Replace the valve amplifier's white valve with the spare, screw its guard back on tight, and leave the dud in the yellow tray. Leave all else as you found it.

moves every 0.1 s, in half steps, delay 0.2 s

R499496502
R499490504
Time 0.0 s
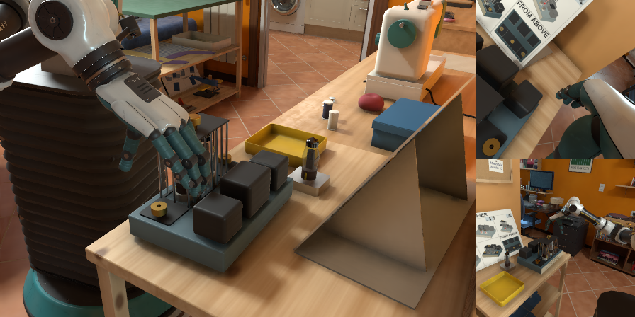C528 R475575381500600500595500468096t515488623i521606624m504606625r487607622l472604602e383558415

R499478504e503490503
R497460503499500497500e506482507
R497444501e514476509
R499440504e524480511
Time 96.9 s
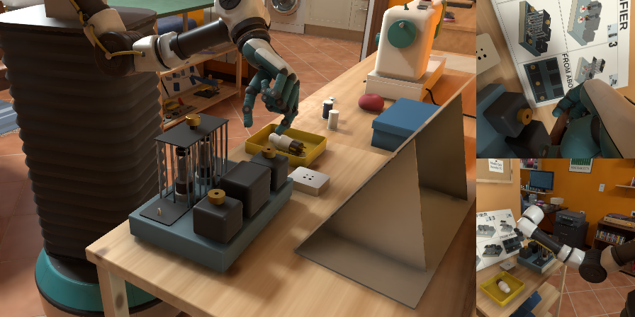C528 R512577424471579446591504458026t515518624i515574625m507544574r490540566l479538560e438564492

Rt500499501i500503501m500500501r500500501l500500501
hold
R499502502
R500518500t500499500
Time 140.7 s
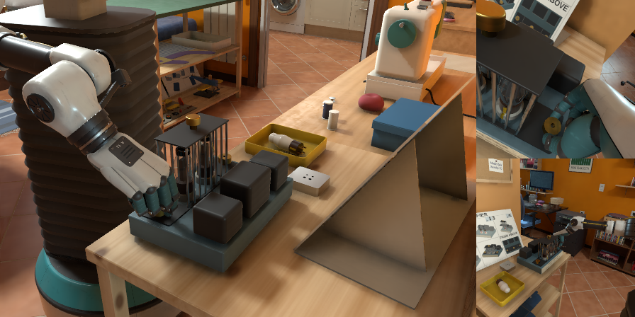C528 R469600395511597521589500454007t515532624i517565625m506543572r490541563l479540557e380539445

R499494504500542500500m500500497r500500497l500500498
R497496503500542500500
R497496501498534499500t511534484m500500497r500501497l500500498
R497496501498520499500
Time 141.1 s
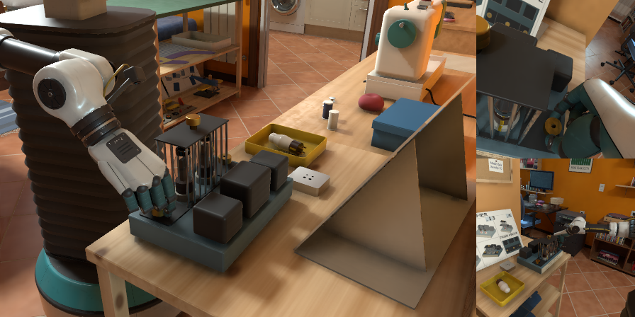C528 R469599396516597518575500433007t510532624i517565625m506544568r490541560l479540554e375539446

Rm500500497l500501498
Rt513534484i504466484m500501498r499501499
hold
Rt511528489i503471488l500501499
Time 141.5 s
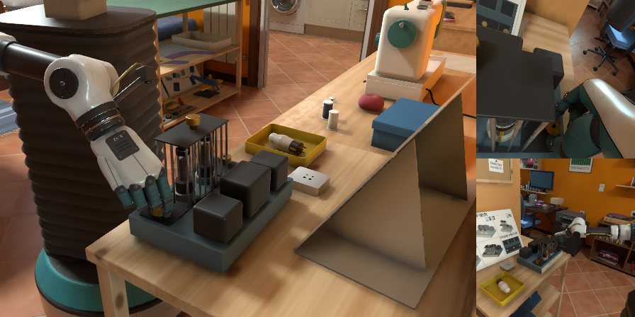C528 R469599396519597515563500423007t510532623i518565625m506544565r490541557l479540552e374541447

Rt504511497i501489497r501500500l500501500
Rt499499500i501501500m500499501l500500501
Rt499497500i502503500l500499501
Rt499496500i501505500
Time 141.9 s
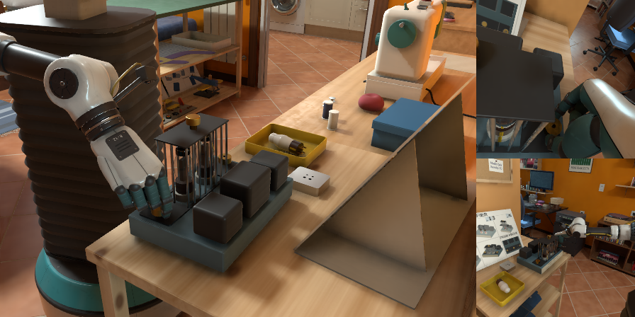C528 R469599396519597515563500423008t511532624i516565625m506545563r490542556l478542551e374541447

Rt501489500i499509500m500500504r499499504l500500502
Rt503490500i498507500m500500506l500500503
Rt504494500i498502500m500500506l501499503
Ri498499500m500500506r500499505l500499502
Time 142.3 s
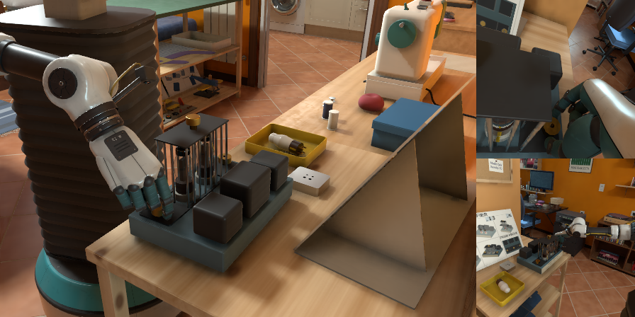C528 R469599395519597515563500422016t510526624i518571626m506543565r491542557l478541552e374541447

Rt502500500r500499505l500500502
Rm500500503l500500502
Rr500500502
Rl500500502
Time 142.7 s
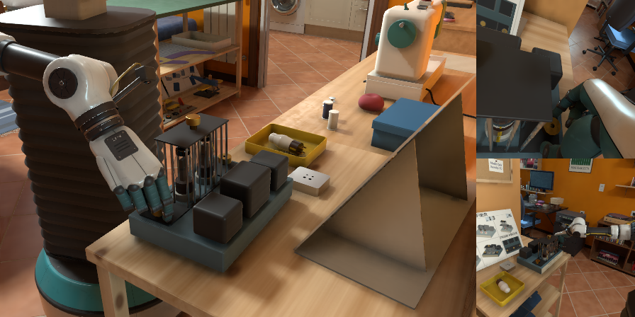C528 R469599395519597515563500422023t514520624i515574626m506543573r490540564l478540556e374541447

Rr500500501
R498486499t501489501i500510500l501500501
R496464494
R492442480499498502500t500491500l501499501
R485428458498498506500
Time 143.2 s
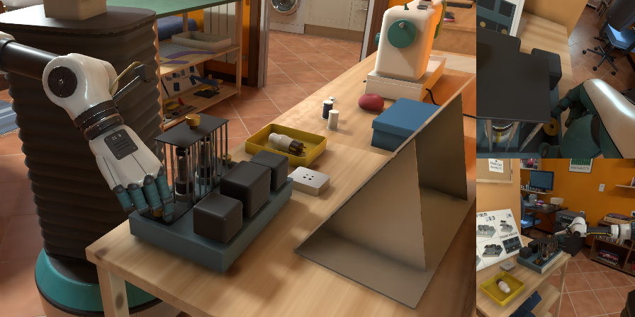C528 R469598395519597515563500422031t515515625i515579626m506543574r490540566l478540558e374540447

R479422437495496507500i500501500
R476420425495496507500
R480432437495496507500
R488460468
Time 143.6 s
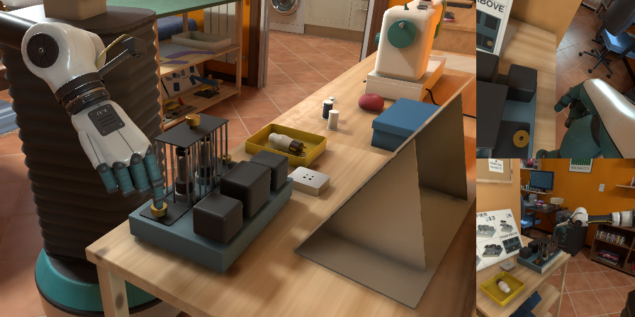C528 R466585385515598513565500424039t515509624i515584626m506543574r490540566l479539559e374526441

hold
hold
hold
hold
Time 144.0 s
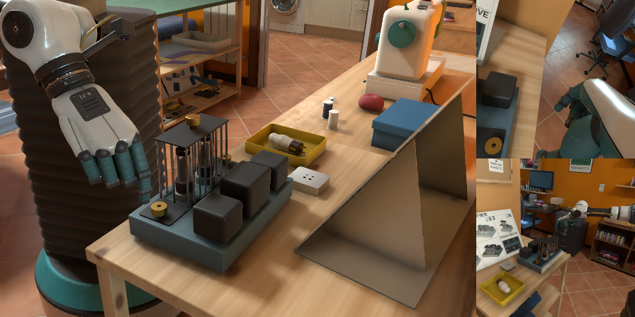C528 R464578378513598512566501425039t515509624i515584626m506543574r490540566l479539559e376522439

hold
hold
hold
hold
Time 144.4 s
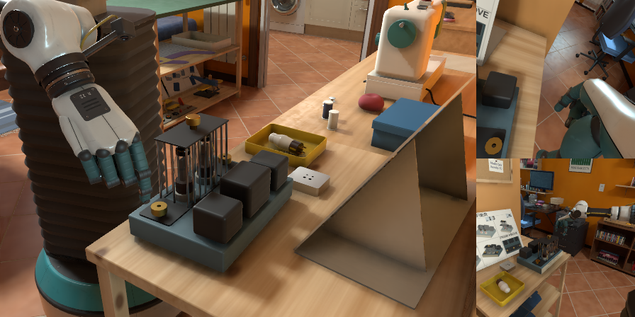C528 R464578378513598512566501425039t515509624i515584626m506543574r490540566l479539559e376522439

hold
hold
hold
hold
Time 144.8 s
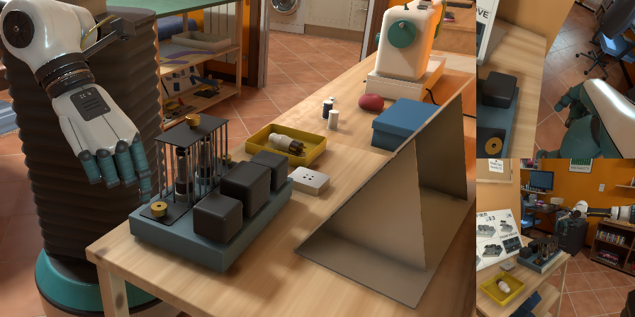C528 R464578378513598512566501425039t515509624i515584626m506543574r490540566l479539559e376522439

done
